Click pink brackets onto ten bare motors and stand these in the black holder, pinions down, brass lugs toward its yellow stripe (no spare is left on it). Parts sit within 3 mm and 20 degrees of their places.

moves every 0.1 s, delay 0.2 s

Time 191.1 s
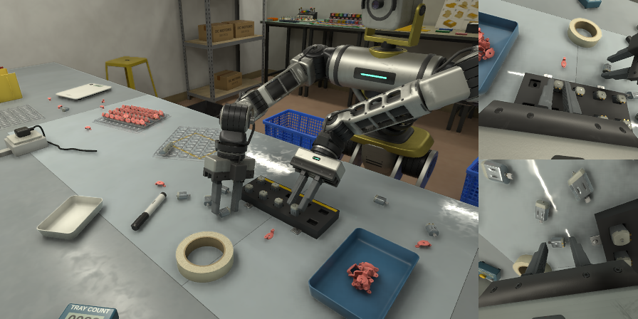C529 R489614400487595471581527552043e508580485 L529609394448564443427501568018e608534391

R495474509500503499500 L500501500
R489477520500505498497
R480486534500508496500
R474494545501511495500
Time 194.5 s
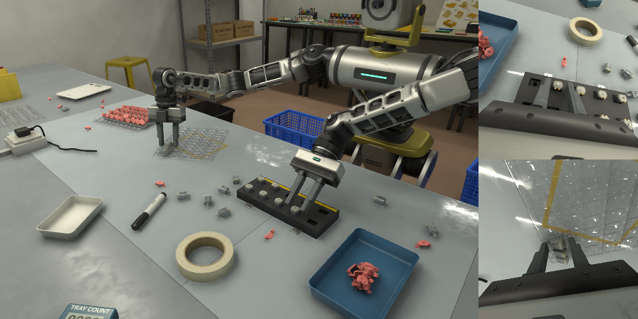C529 R440615489496599483598500478040e495579542 L529606394448564444426499568029e609533390

L484485503519480518500
R500502500500500500500 L479494504527472524500e495518497
L476498504532466528500e491524498
L474501506535463529500e489528499
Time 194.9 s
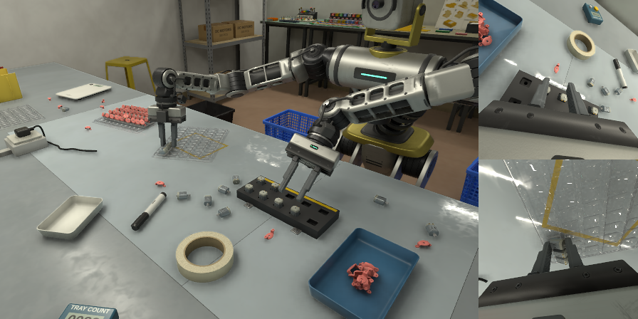C529 R440614489496599483598500478028e495579543 L523600395448566447415466541034e609536389

L474501505535462528500e488528501
L474501505535462527500e488527503
L474501505535461527500
L473501506535461526500
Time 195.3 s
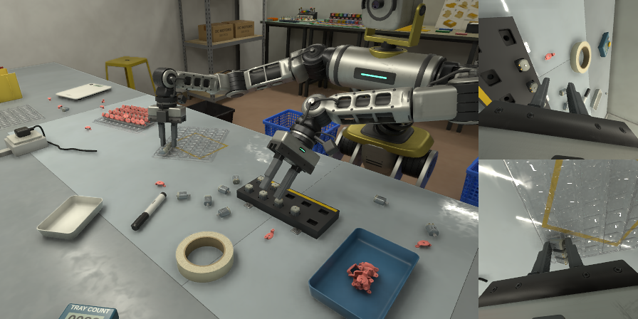C529 R440615489496598483598500478028e495579543 L512600397447571453436431468034e604547390

L473501505535461525500
L474501505536460524500
L474501505535460522500e484518515
L476503505533461520500
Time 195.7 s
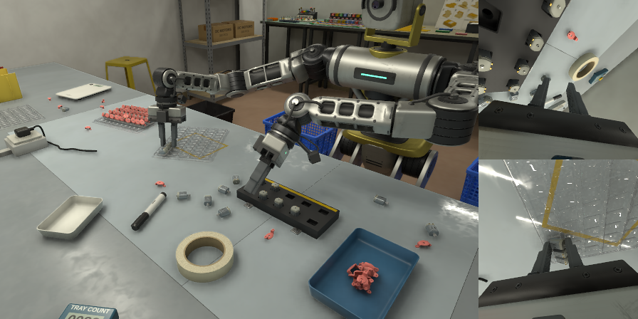C529 R440615489496598483598500478028e495579543 L501600399446574460497451413034e597559394

L478506505530465518500
L485514503521475513500
L491520502512486507500
L496519501505495503500
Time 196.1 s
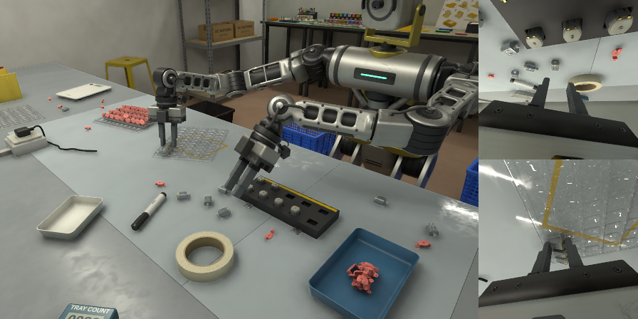C529 R440615489496598483598500478028e495579543 L492604401446577465549495413034e591566401

L499514500501499501500
L500507500
L500502500
hold
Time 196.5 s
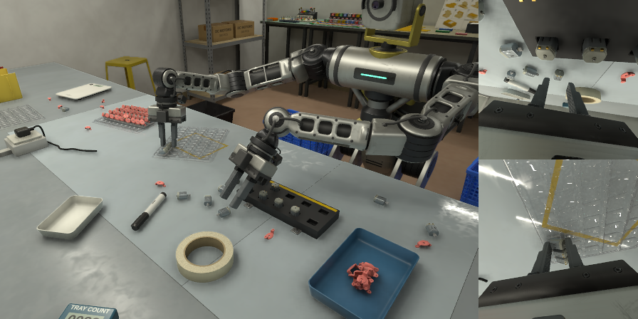C529 R440615489496598483598500478028e495579543 L491610401446577466553500415034e591570402

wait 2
L499502500
L499505500
L499510500
L499512500
L499512500
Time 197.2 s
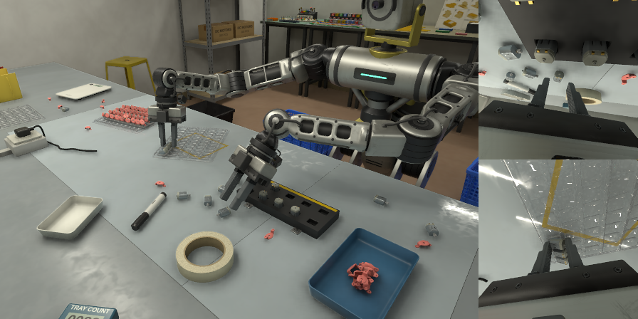C529 R440615489496598483598500478028e495579543 L491611401445577466553500415034e591571402

L499509500
L499505500
L500502500
hold
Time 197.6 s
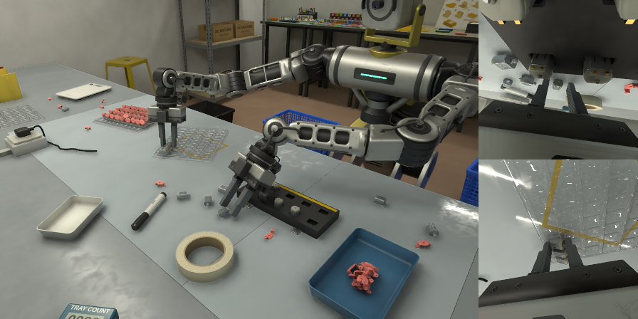C529 R440615489496598483598500478028e495579543 L491615401446577466553500415034e591573403

L500501499500500500466
hold
hold
hold
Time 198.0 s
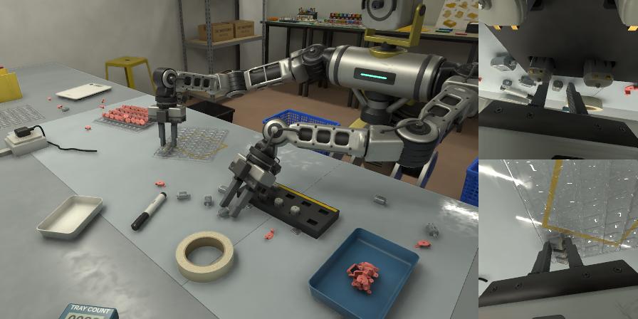C529 R440615489496598483598500478028e495579543 L491616401445577466553500415021e591573403

hold
hold
R500500500 L500498501
R500496500 L500494501
R500487500 L500485500e500489497
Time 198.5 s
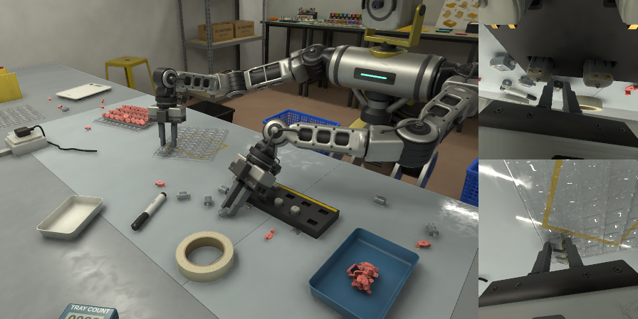C529 R440614489496599483598500478028e495579543 L491616401446577466553500415018e591573403

R501477498 L500476499499501500500
R505474490499498501500 L503471499496504498500
R511478480499495502500 L508472498492509495500
R519486467499491502500 L516480495483520490500
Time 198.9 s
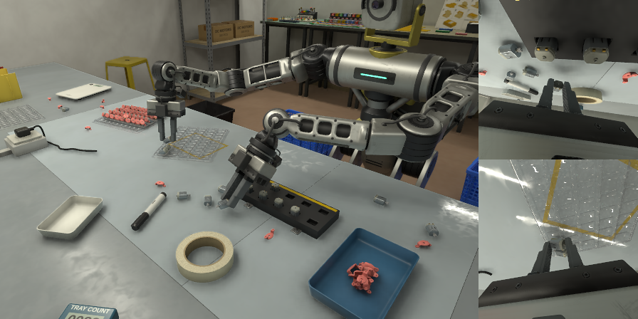C529 R441607487496598483598500479028e494577541 L491607401445576465551497414018e591568402

R525494456499489503500 L523489491475530485500
R529499449499487504500 L528495490469536482500e520480479
R529500448499487504500 L530497490467538480500e523477479
R529500447499487504500 L531499491466538478500e522476483
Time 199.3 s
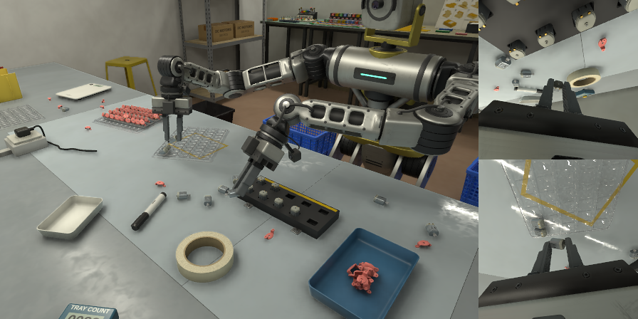C529 R450603470494598481600505495028e494578533 L500600398446574461511460409018e598560394

R529500447499486505500 L531499490466538476500
R530499448498486505500 L531498490466538476500
R530500448498487504500 L531498490466538475500
R529500448499487504500 L531498490466537474500
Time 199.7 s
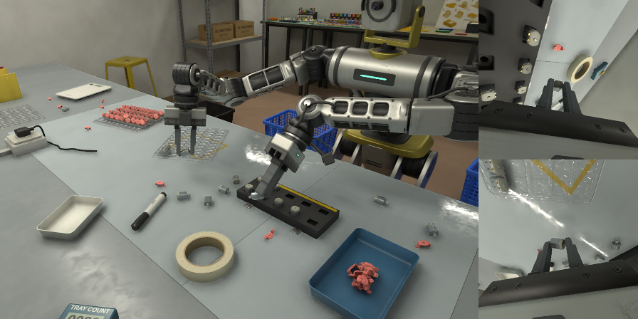C529 R463603447492597478598512515028e494580519 L514600394446571455449430451018e607550387

R529500448499487505500 L530498490466536473500e519471495
R529500448499487505500 L531498490466536473500e518469498
R529500448499487505500 L530499490467535472500
R529501449499487505500 L528502491470532473500
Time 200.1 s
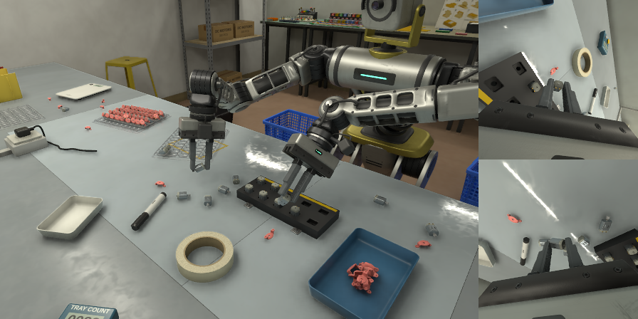C529 R476603425490596475593518533028e498579502 L527599390447567449416450522018e616538385

R528501451499487506500 L524504492474527476500
R523507460499490505500 L517511495482519484500
R516514471499493503500 L509517497490510491500
R508521484499496501500 L503516499496504496500
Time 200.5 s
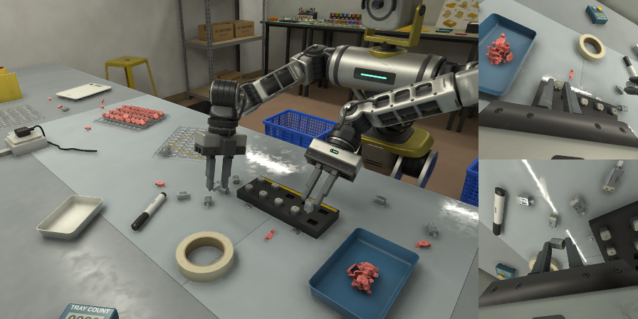C529 R488605403487595472583526550028e505576487 L538602386448565444425497567018e621531385

R503524494 L500511500
R500520500
R500514501 L500502500
R500508501
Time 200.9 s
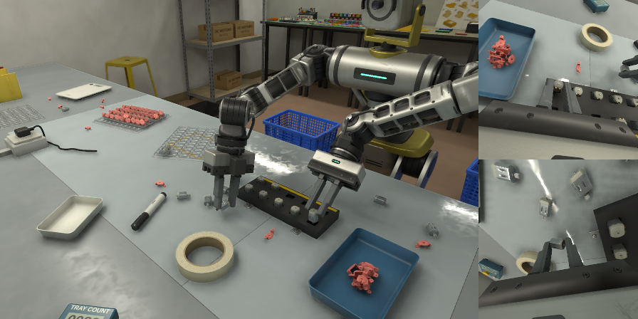C529 R489613400487595471581527552028e507579485 L538606386448565444427500568018e619534385

R500504500
hold
hold
hold
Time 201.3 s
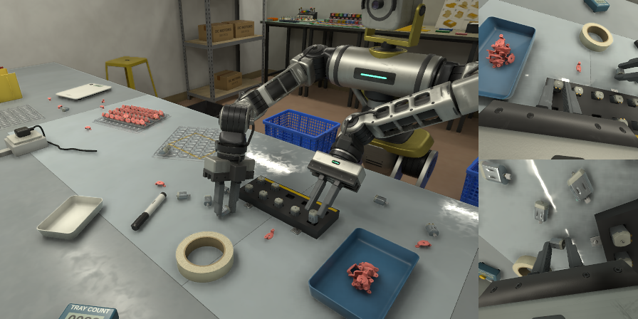C529 R489615400487595471582527551028e507580485 L538606386448565444427500568018e619534385

R500501500500500500514
L500501500
R501503501501500500500 L499502499
R501502501 L499504499499500500500
R501500501 L500506500
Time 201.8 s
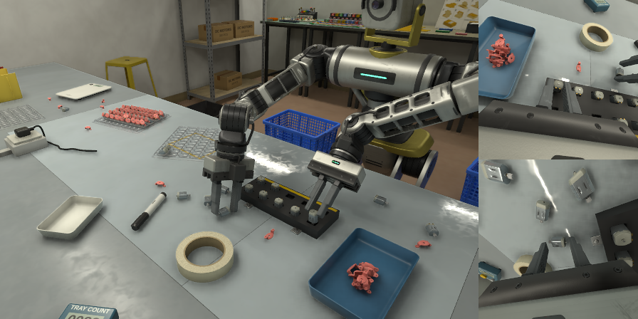C529 R489615400487595471581527551041e507580485 L538607386448565444427500568018e619534385

R501497501 L500507500
R500487500 L500506500
R499477501 L500504500
R495474508500502499500e496492501
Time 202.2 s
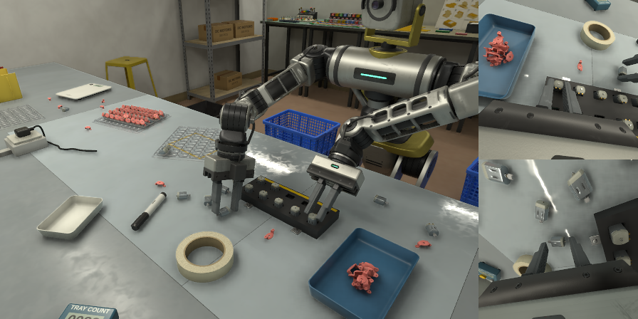C529 R489613400487595472582527551042e507579485 L538609386448564444427500568018e618536385

R489477517500505498500
R481485530500508496500
R475493541500511495500
R470499548501513495500
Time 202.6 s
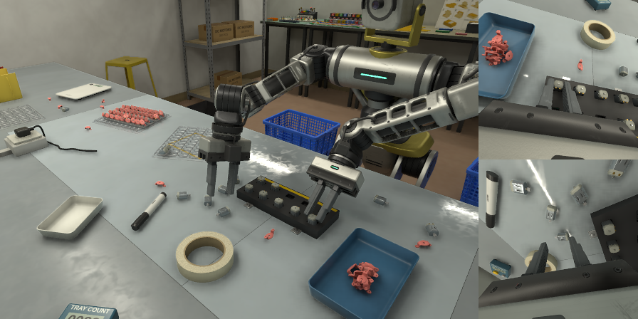C529 R485603407488595472586524546042e504577489 L538609386448564444427500568018e618536385

R469500550501513495500
R469500550501513495500
R469500550501514495500
R470500550501514494500
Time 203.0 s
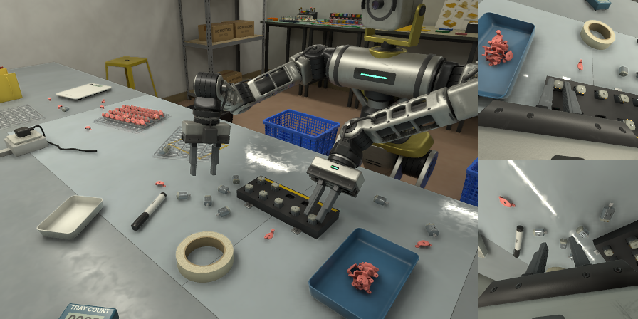C529 R472603428490596475594517529042e497579505 L538609386448564443427500568018e618536385

R469500550501513495500
R469500550502513495500
R469500550502514495500
R469500550501514496500
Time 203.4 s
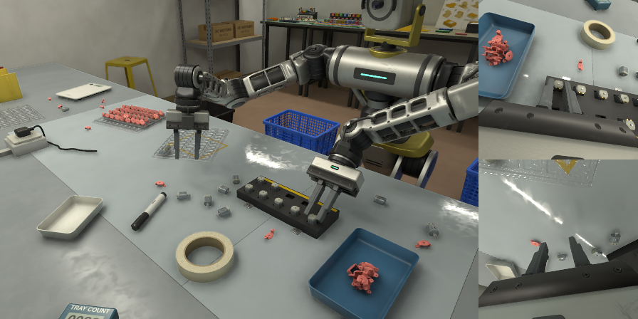C529 R459603450493597478599509509042e494579520 L538609386448564443427500568018e618536385

R469500550501514496500
R470501549502513496500
R472503546502512496500
R478508536501510497500
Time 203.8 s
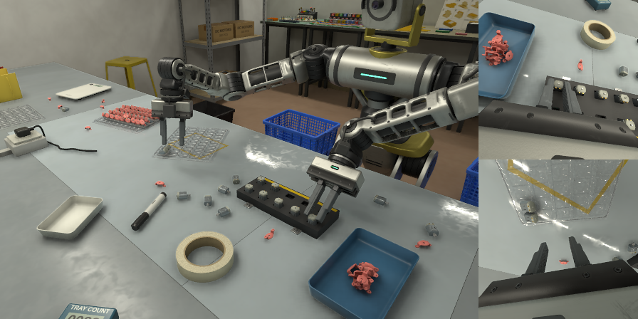C529 R446603471495598481599503489042e493576531 L538609386448564443427500568018e618536385

R484513525501507498500
R492513512501504499500
R497510504
R500506500
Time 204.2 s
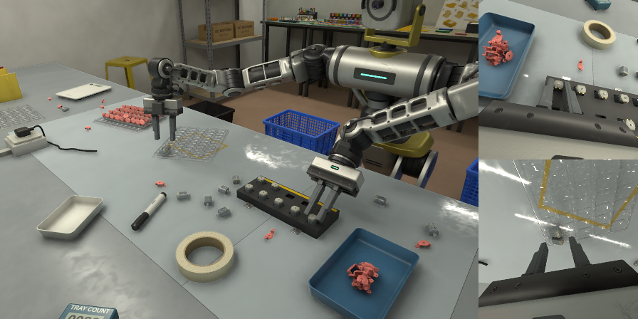C529 R439607483497598483597499478042e493576536 L538609386448564443427500568018e618536385

hold
hold
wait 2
R500503500 L500501500500500500511
R500506500
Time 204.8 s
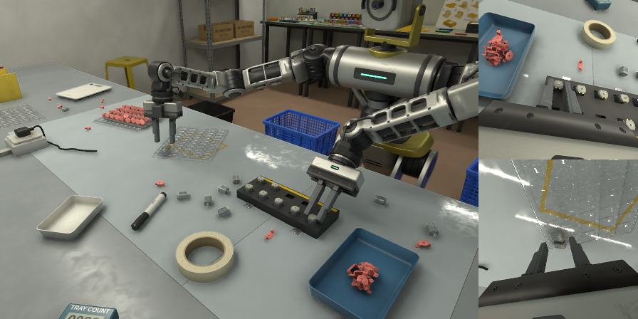C529 R439608483496598483597500478042e493576536 L538609386448564444427500568018e618536385

R500510500
R500512500 L500499500
R500512500 L500497500
R500510500 L500493500501500500500
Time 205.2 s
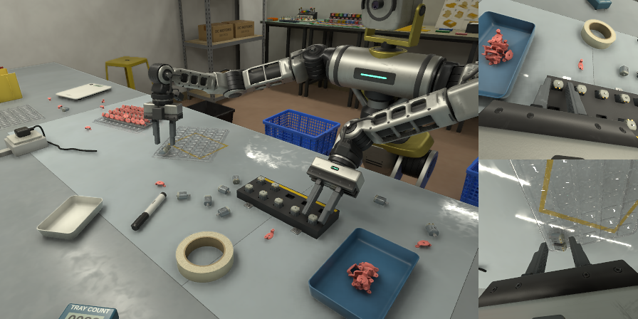C529 R439611483496598483597500478042e494578537 L538610386448564444427500568029e618536385

R500506500 L499485500502499501500
R500502500500500500460 L496478501504496503505
R500502500500500500460 L489479504511489510500e500494502
R500502500500500500472e501504498 L481485506519480517500
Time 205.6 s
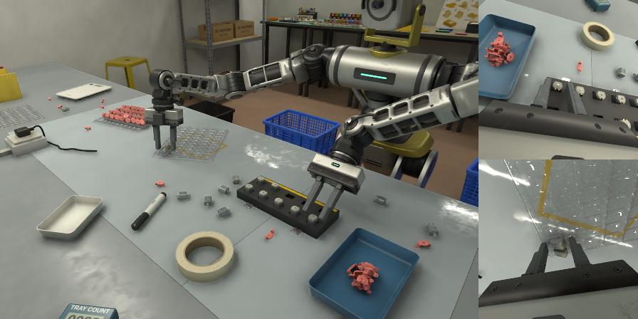C529 R439615483496598483597500478036e494579537 L538605386448565444426498567029e620533385

L474494508527471524500
L470499510532466528500
L468501510535463529500
L468501511535462528500e481526504
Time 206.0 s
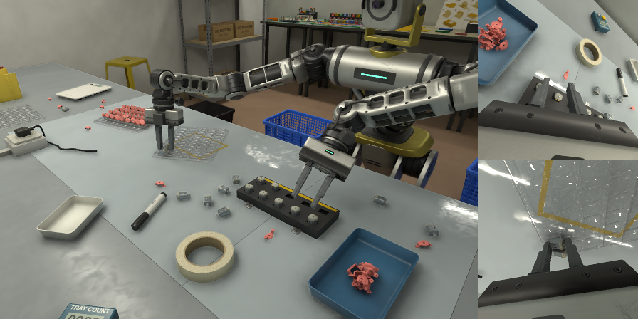C529 R439615483496598483597500478028e494580537 L529600389448567447415459533034e616539385

L468501511535462527500e479526507
L468500511535462527500e479525509
L468501510535461526500
L468501510536460525500
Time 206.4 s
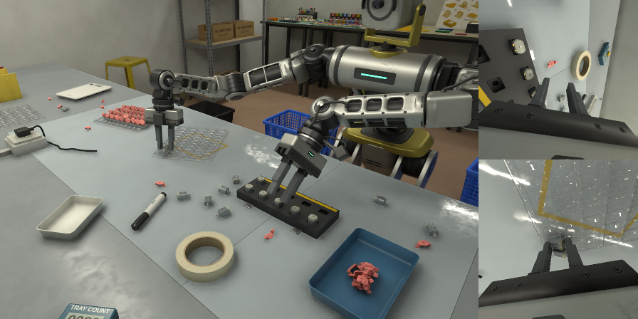C529 R439615483496598483597500478028e494580537 L515600394447571454442430459034e607551388

L468501510536459524500
L469501510535460522500
L470503511533462520500e478517521
L473506509529465518500e480514521
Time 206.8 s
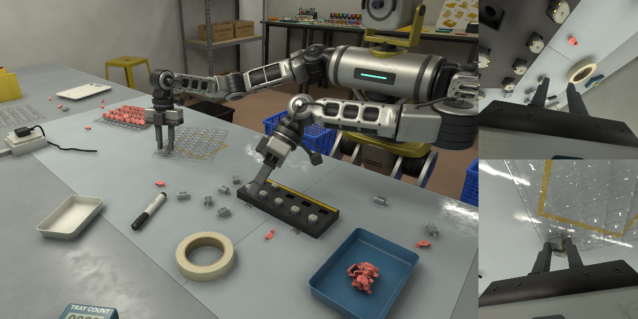C529 R439615483496598483597500478028e494580537 L501600398446575461505457410034e597562395

L481514506521475513500e487513515
L490520504512486507500e493515510
L496519501505494503500e498512505
L499514500
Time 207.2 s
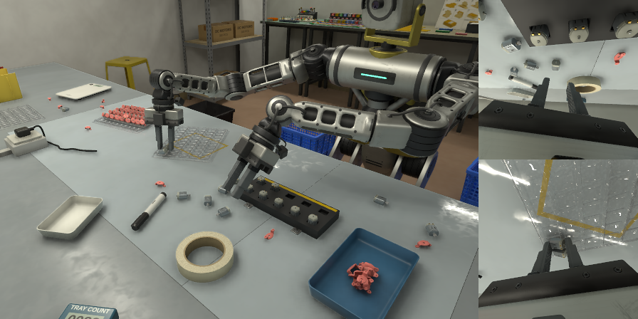C529 R439615483496598483597500478028e494580537 L492605401446577466551497414034e591568402

L500507500
hold
hold
hold
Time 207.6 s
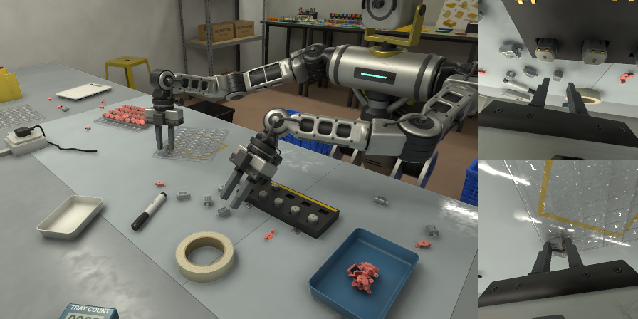C529 R439615483496598483598500478028e494579537 L491610401446577466553500415034e591570402

hold
L499503500
L498506500
L498510501
L498512501
L499512500
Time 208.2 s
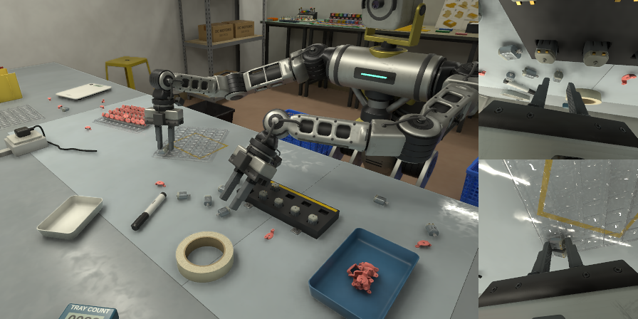C529 R439615483496598483598500478028e494579537 L491611401446577466553500415034e591571403

L500509500
L500505499
hold
L500501500
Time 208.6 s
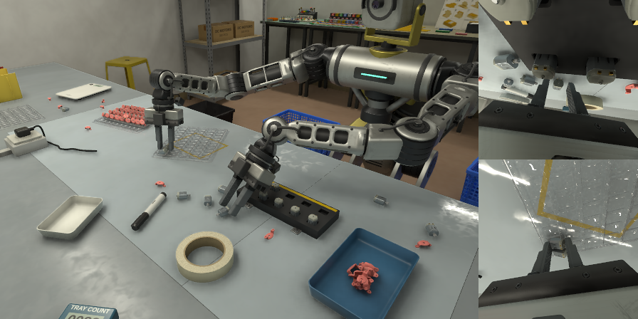C529 R439615483496598483598500478028e494579537 L491615402446577466553500415034e590573404

L500501500500501500466
hold
L500500500500500500500
hold
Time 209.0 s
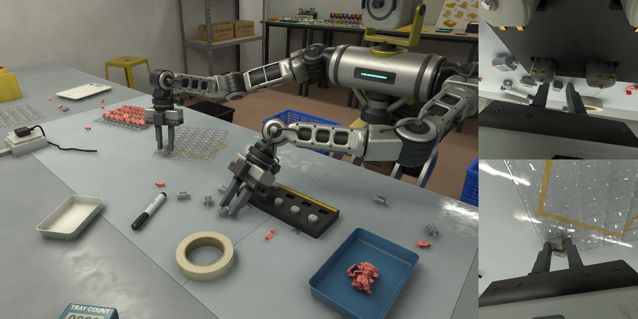C529 R439615483496598483598500478028e494579537 L490616402445577466553500415019e591573403

hold
hold
R500499500 L499498500
R500495500 L499494500
R501485500 L500485500
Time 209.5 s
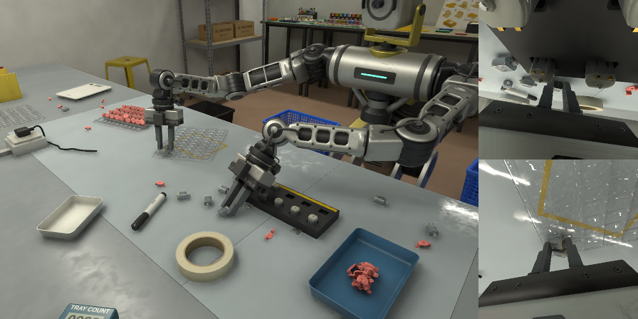C529 R439614483496598483598500478028e494579537 L490615402445577466553500415018e591573404

R502475498500499500500 L501476500
R507474488500496501500 L503471500497504498500
R515479475499493502500 L506472501492510495500
R523488462499490503500 L513480503483520490500e506479489
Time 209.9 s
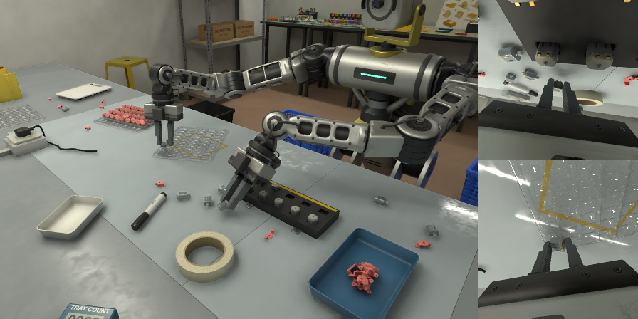C529 R439607482496598483598500479028e493576535 L491608402445577466552499415018e591569402

R530495452499487504500 L519489505475530485500
R533499447498486504500 L523495505470536481500
R533500446498485504500 L524497505468538479500
R533500446498485505500 L525498505467539478500
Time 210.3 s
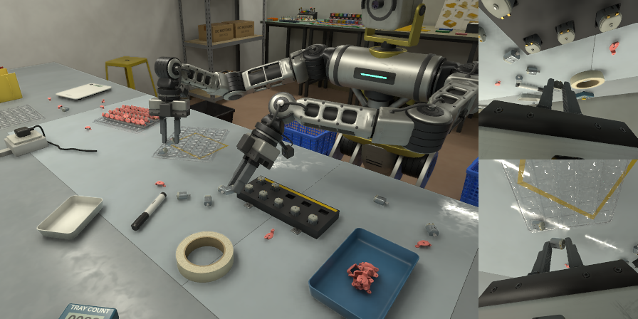C529 R450603465494598481600505495028e493578527 L497601403446576463518467407018e594560397

R533500446499486505500 L526498505467539477500e511474491
R533500446499486505500 L526498506467539476500
R533500446499485505500 L525498506467539475500
R533500446498485505500 L525499506468538474500
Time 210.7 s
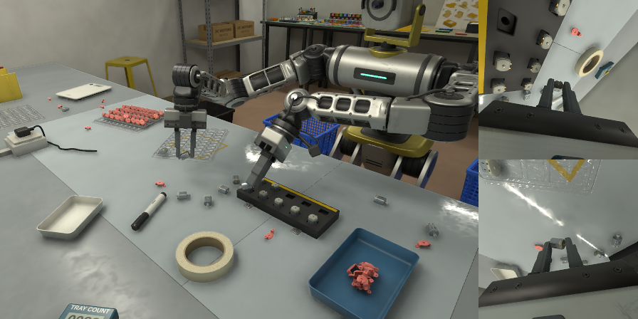C529 R464603442492597478598512516028e495580512 L508600405447573457455433442018e599550393

R533500446498486505500 L525498506468537473500
R533500447499486506500 L525498506468537473500e505470504
R532500448499486506500 L525499505469537473500e505469506
R528505455499488505500 L523501505471534474500
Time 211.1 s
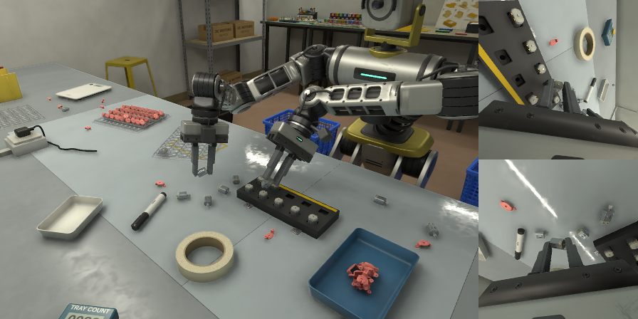C529 R478603419490596474591520537028e500578495 L519599408449571451416447511018e602539393

R521512465499491504500 L520504505475529476500
R512520480499495502500 L513511504483520483500
R505524492499498501500 L507516502491511491500
R501522498 L503516501496505497500
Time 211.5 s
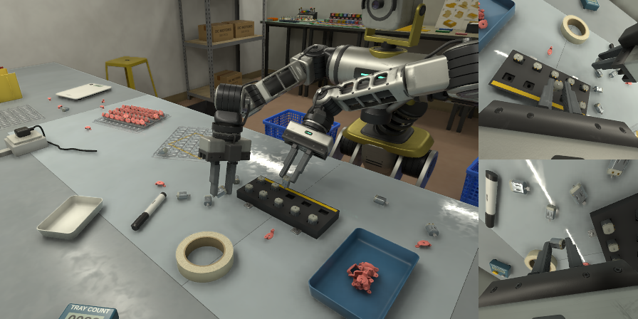C529 R489606401487595471582526550028e507577484 L528600410450569447423493563018e603530396

R500516500 L501511500499501499500
R500509500 L500506500
R500505501
R500502500
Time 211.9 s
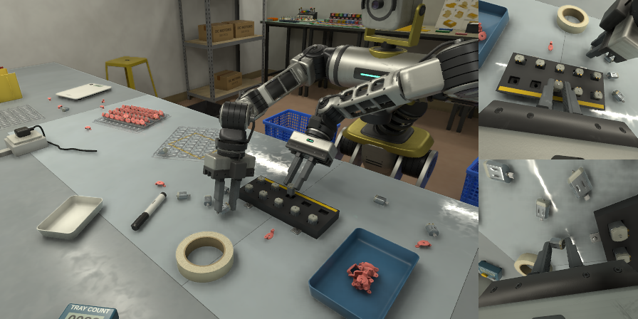C529 R489615400487595471582527551028e508581485 L529606410451568446427501568018e601533396

hold
hold
R500501500500500500515
L499501500
